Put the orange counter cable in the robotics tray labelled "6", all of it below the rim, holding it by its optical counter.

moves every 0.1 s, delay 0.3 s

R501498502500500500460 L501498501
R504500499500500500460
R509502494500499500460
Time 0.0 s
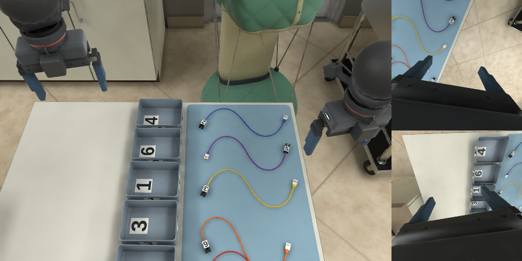C555 R438625359500600500598500519110e390582477 L570645339500600500598500519110e676615405

R518505486500499500460
R526509479500499500460
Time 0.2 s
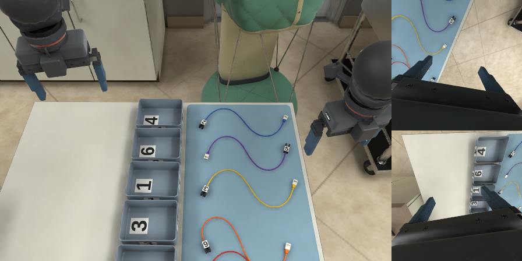C555 R438625359500600500598500519110e390582477 L570645339500600500598500519110e676615405

R532512473499498500464
R536513469499497500500 L501499502
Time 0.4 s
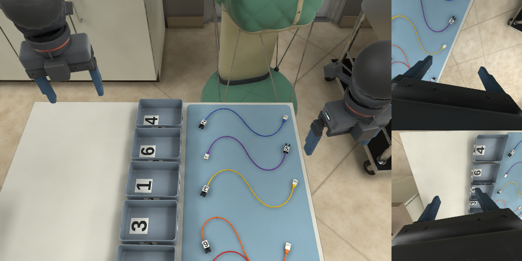C555 R440626357500600500598500520071e391580475 L570645339500600500598500519110e676615405

R538514468499497500500
R539515468499498500500
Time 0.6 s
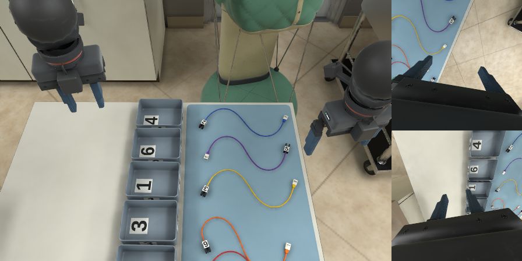C555 R447629351500600501598500521032e395575470 L570645339500600500598500519110e676615405

R538515467499498500500
R538514467499497499500
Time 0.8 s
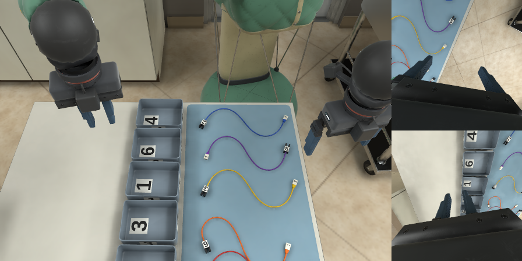C555 R455632344499600501597500523028e401569462 L570646339500600500598500519110e676615405

R539514467499497499500
R538514467499497500500
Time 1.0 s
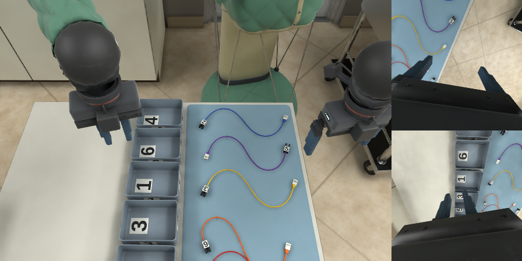C555 R463636336499600501597501524028e408564453 L570646339500600500598500519110e676615405

R539515467499497500500
R538515468499498500500
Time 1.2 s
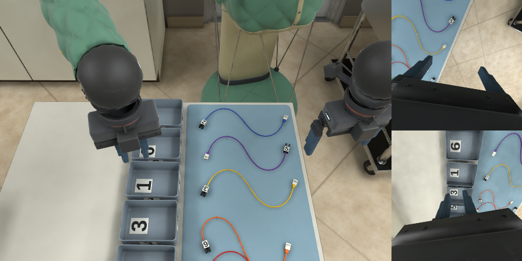C555 R471640329500600500596500527028e415562444 L571646339500600500598500519110e676615405

R538518467499498500500
R537521468499497499500
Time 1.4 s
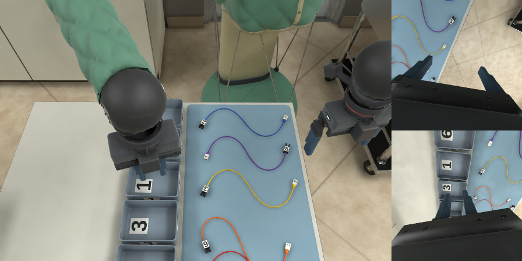C555 R478643323499600500596500528028e423560435 L571646339500600500598500519110e676615405

R534525471499497499500
R528528476499497500500
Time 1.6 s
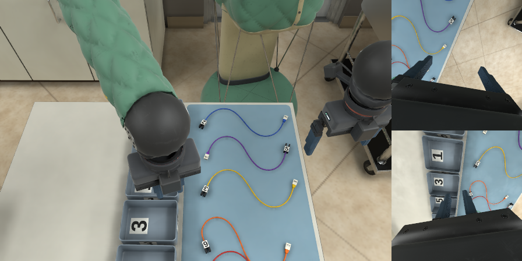C555 R488648314499600500595501530028e431560427 L571646339500600500598500519110e676615405

R520528483
R512525491499498500500
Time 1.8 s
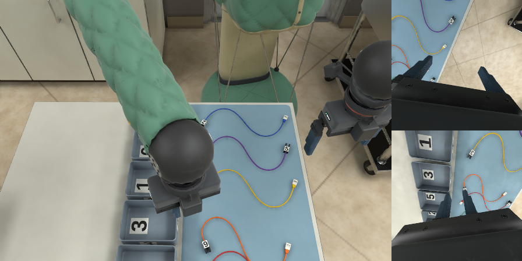C555 R496653306500600500594500533028e439562418 L571646339500600500598500519110e676615405

R506519496
R502512499
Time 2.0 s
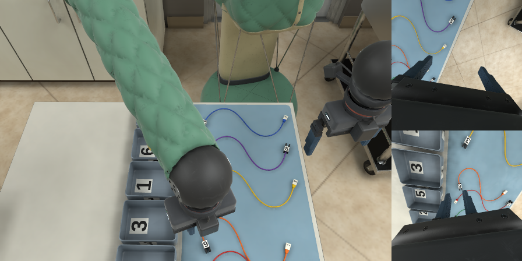C555 R501660301499600501594500535028e445565411 L570646339500600500598500519110e676615405

R501506501
R501501501500499500500
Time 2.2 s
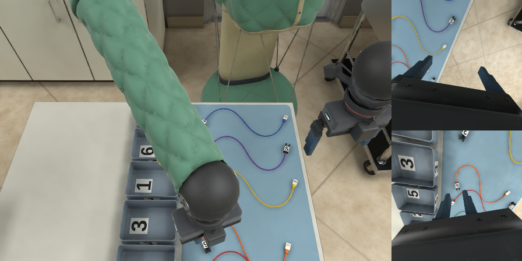C555 R503666299499600500593500536028e448568408 L570646339500600500598500519110e675615405

hold
hold
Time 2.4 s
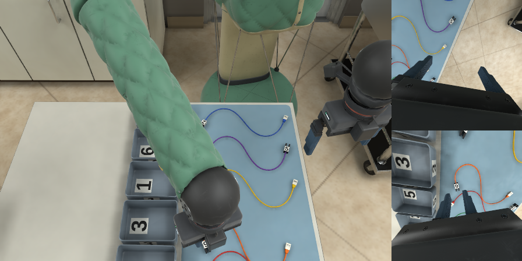C555 R504669299500600500593500536028e449569407 L570645339500600500598500519110e676615405

hold
R500498502
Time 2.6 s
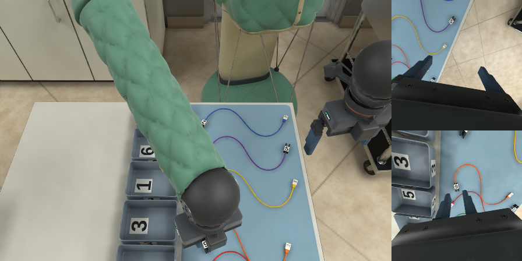C555 R504669299500600500593500537028e449570406 L571645339500600500598500519110e676615405

hold
R500497503
R500496503
hold
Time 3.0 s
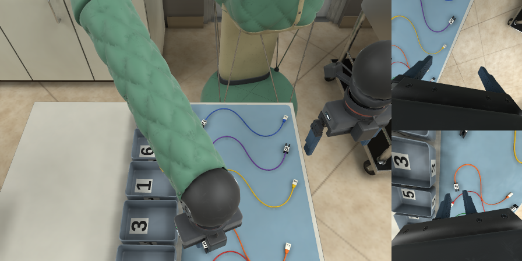C555 R504669299500600500593500537028e449570406 L570646339500600500598500519110e676615405

hold
R501499501
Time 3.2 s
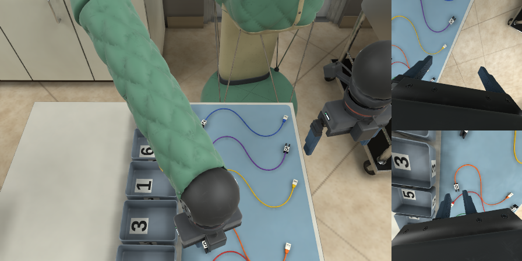C555 R504669299500600500593500537028e448570407 L570646339500600500598500519110e676615405

R501504501500501500500
R501511501500502500500
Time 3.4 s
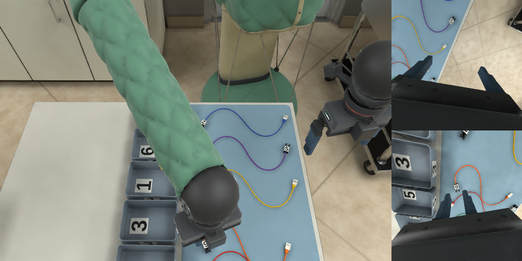C555 R504668299500600500593500537028e448569407 L570645339500600500598500519110e676615405

R500518500500502500500
R500522500500502500500
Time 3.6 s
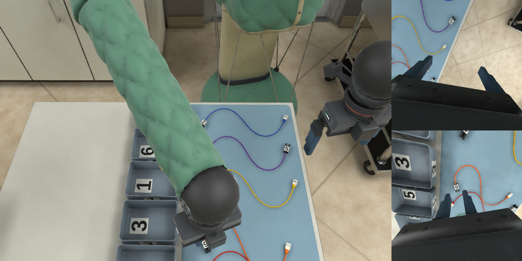C555 R504669299500600500593500537028e448569407 L570645339500600500598500519110e676615405

R501520500
R501516501
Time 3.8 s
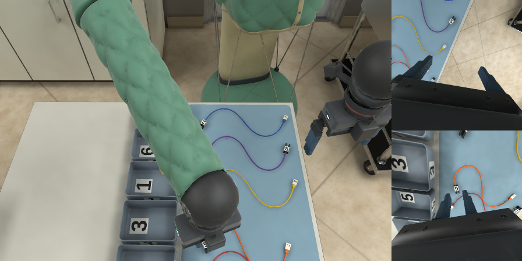C555 R504673299500600500594500535028e448571406 L570645339500600500598500519110e676615405

R501509501
R500505502
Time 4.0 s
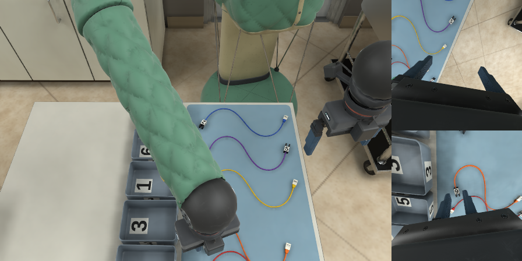C555 R504678299500600501594500534028e449573404 L570646339500600500598500519110e676615405

hold
R501499501
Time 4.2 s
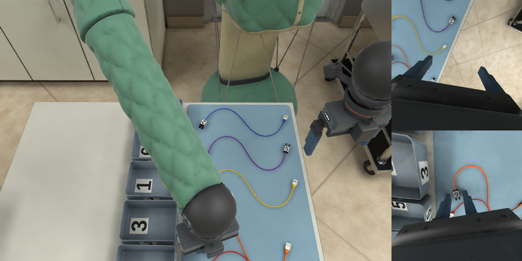C555 R504682299500600501594500534028e449574403 L570646339500600500598500519110e676615405

R501498501500500500472
hold
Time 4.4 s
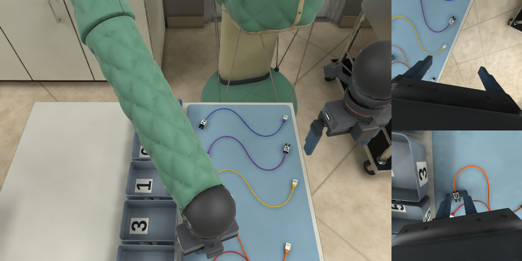C555 R504683299500600500594500534028e449575403 L570645339500600500598500519110e676615405

hold
hold
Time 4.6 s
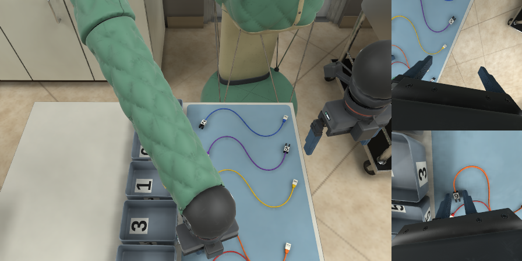C555 R504683299500600500594500534028e449575403 L570645339500600500598500519110e676615405

hold
hold
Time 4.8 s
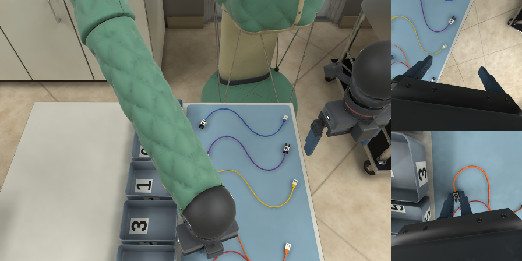C555 R504683299500600501594500534011e449575403 L570646339500600500598500519110e676615405

hold
hold
R501498501
hold
R501498501
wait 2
R501490501e508503494
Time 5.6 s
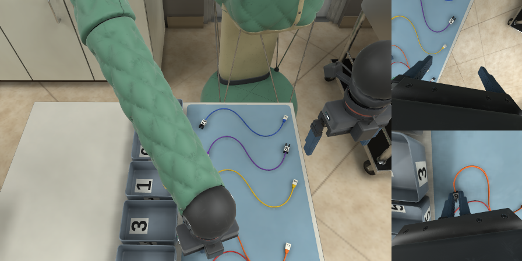C555 R504683299500600501594500534011e449575403 L570646339500600500598500519110e676615405

R501481501e508498497
R501470502
R501461502
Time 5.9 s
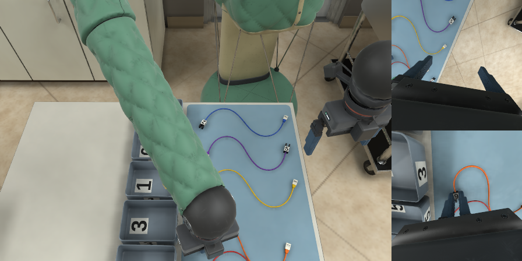C555 R504683299500600501594500534011e449575403 L570646339500600500598500519110e676615405

R502454502
R504449503500499500500
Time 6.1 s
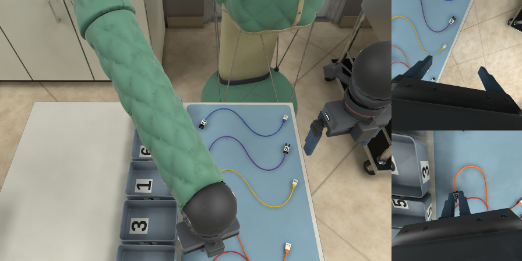C555 R504678299500600500594500534011e450573404 L570646339500600500598500519110e676615405

R505448504
R505448505500498500500e500498501
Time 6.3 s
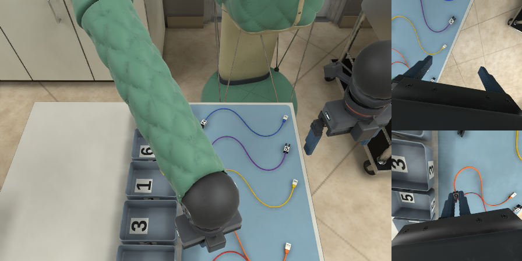C555 R504669299500600500594500534011e449570406 L570645339500600500598500519110e676615405

R506448505500498500500e499501500
R505448505500498500500
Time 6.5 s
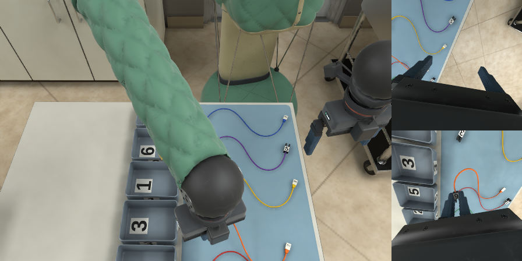C555 R505658299500600500594500535011e449566408 L570645339500600500598500519110e676615405

R506449505500498501500
R507448505500497501500
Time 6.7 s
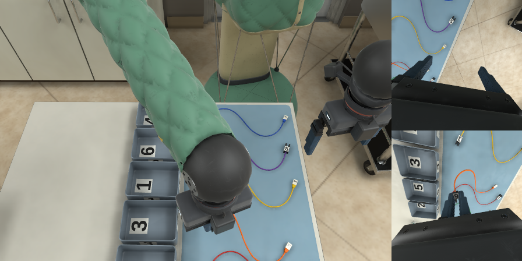C555 R506646300500600500593500536011e448564411 L571645339500600500598500519110e676615405

R506448505500497500500e505502495
R505448505500498500500e504504495
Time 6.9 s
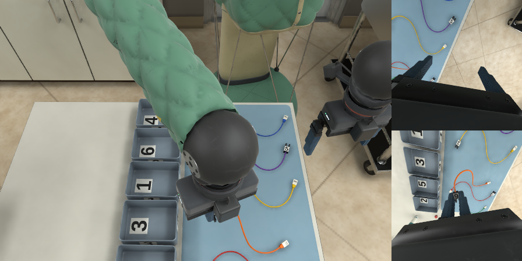C555 R507635301500600500593500537011e447561413 L570646339500600500598500519110e676615405

R501450508500498500500
R500449511500498500500
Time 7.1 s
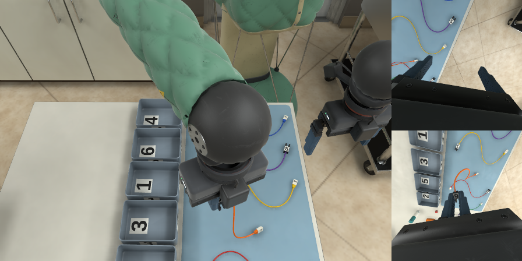C555 R508624302500600500592500540011e449557415 L571645339500600500598500519110e676615405

R496455515500498500500
R492462517500498500500
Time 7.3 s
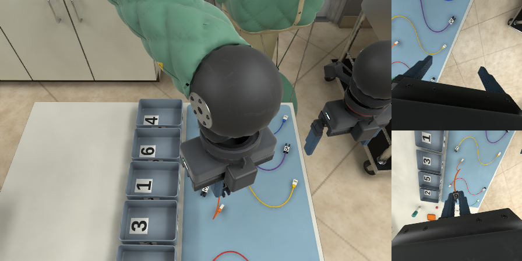C555 R509613303500600500591500541011e448557415 L570646339500600500598500519110e676615405

R487474519500497500500
R483484521
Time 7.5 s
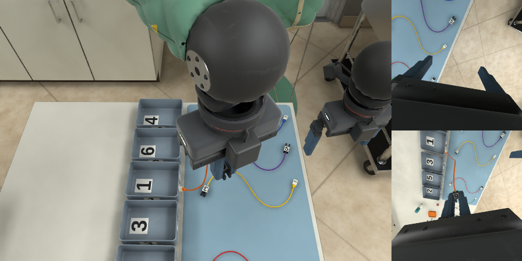C555 R508603305500600500591500542011e448554418 L570646339500600500598500519110e675615405

R479492524501498500500
R475495527500497500500
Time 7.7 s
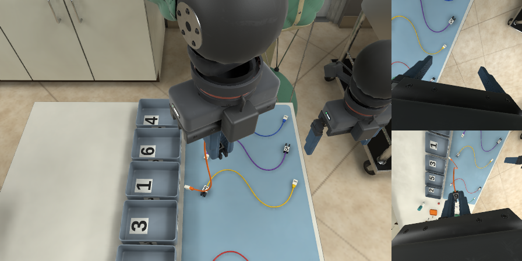C555 R506596309500600499590500544011e446551421 L571645339500600500598500519110e676615405

R472498531
R469498535500498500500
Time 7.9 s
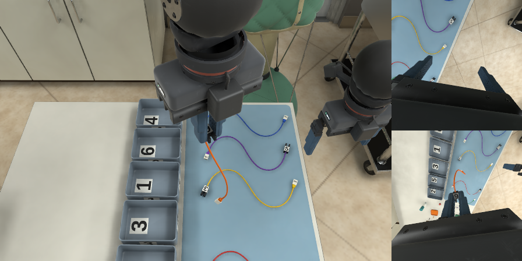C555 R502593314500600500589500545011e442551425 L570646339500600500598500519110e675615405

R468498535501497500500e474507522
R469498533
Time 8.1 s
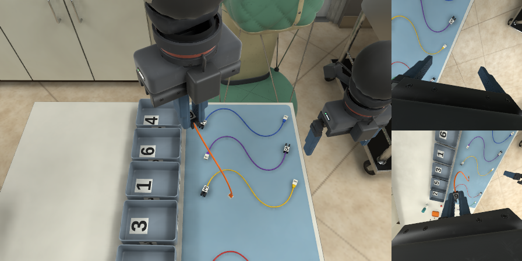C555 R496593320500600499588500548011e436551430 L570646339500600500598500519110e675615405

R471498531501498501500
R474498528500497501500
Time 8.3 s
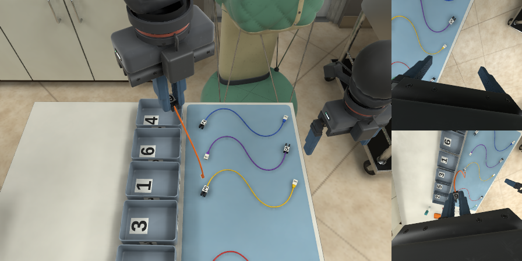C555 R489593327501600499587500549011e428553436 L570645339500600500598500519110e676615405

R477498525
R480498523500498500500
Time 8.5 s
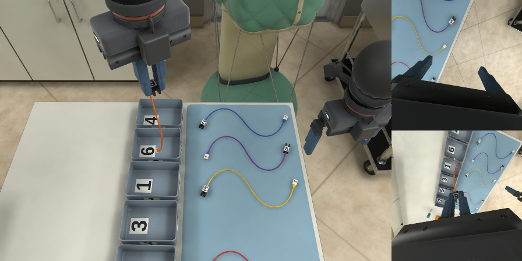C555 R482593334501600499587500550011e421555443 L570645339500600500598500519110e676615405

R485498519501498500500 L501498501
R488498515501498500500
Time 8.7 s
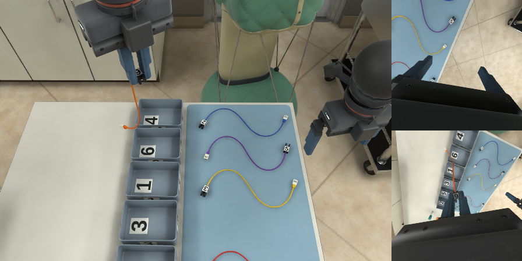C555 R476593340500600499585500552011e415558449 L570646339500600500598500519110e676615405

R491498511
R493498508
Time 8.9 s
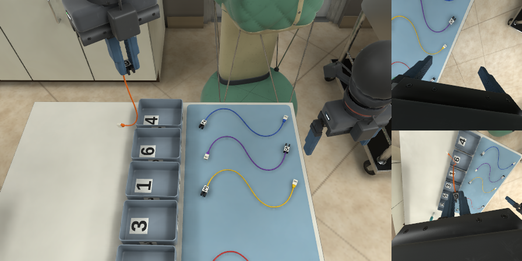C555 R472593345500600499585500553011e410561453 L570645339500600500598500519110e676615405

R497498505
hold
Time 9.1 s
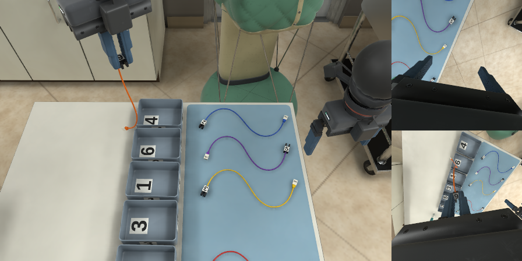C555 R469593347501600500584500555011e408563455 L570645339500600500598500519110e676615405

hold
hold
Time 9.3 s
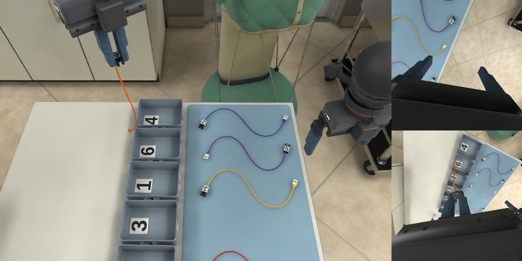C555 R467593348501600500584500555011e406564457 L570645339500600500598500519110e676615405

R501498502
hold
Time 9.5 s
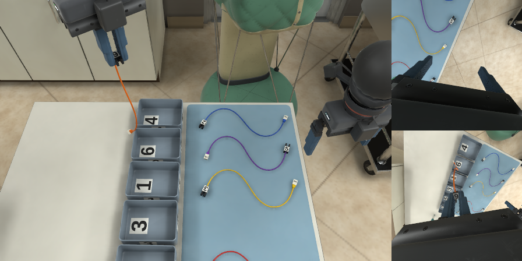C555 R467593349500600500584500555011e406564457 L570645339500600500598500519110e676615405

R501498503
hold
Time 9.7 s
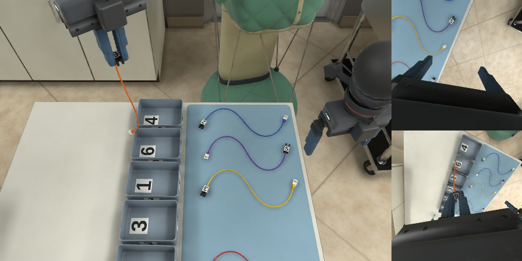C555 R467593349500600500584500555011e406564457 L570645339500600500598500519110e676615405

hold
hold
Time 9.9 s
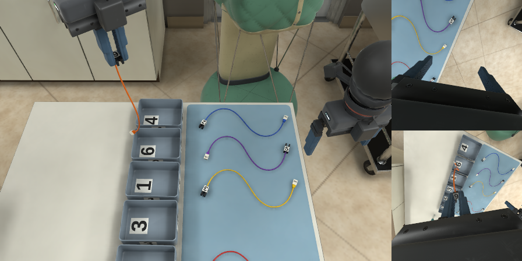C555 R467593349500600500584500555011e406564457 L570645339500600500598500519110e676615405

hold
hold
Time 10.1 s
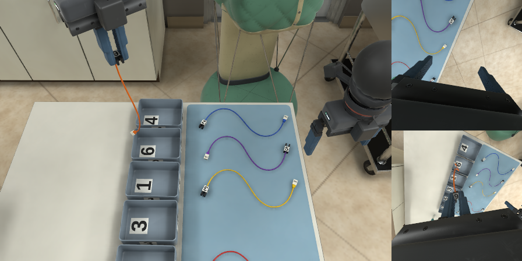C555 R467593349500600500584500555011e406564457 L570645339500600500598500519110e676615405

hold
hold
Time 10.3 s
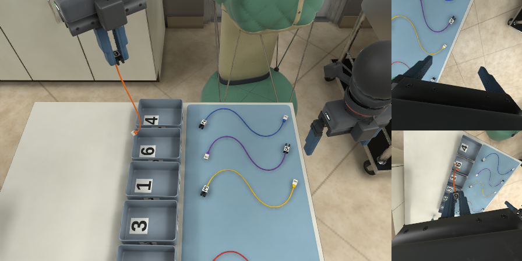C555 R467593349500600500584500555011e406564457 L570645339500600500598500519110e676615405

hold
R501498501
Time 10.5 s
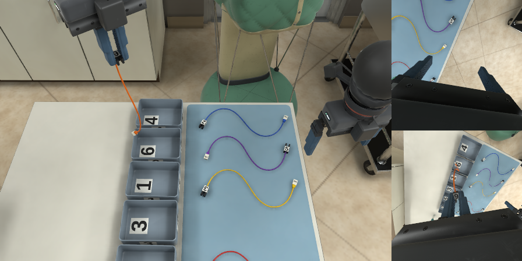C555 R467593349500600500584500555011e406564457 L571645339500600500598500519110e676615405

hold
hold
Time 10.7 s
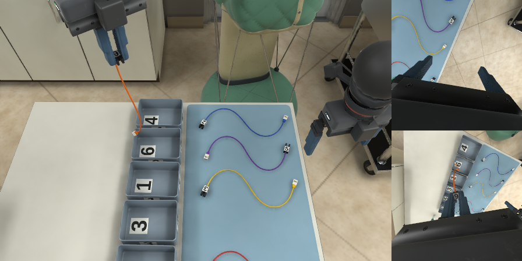C555 R467593349500600500584500555011e406564457 L570645339500600500598500519110e676615405

R502505502
R502512502500499501500
R502517501
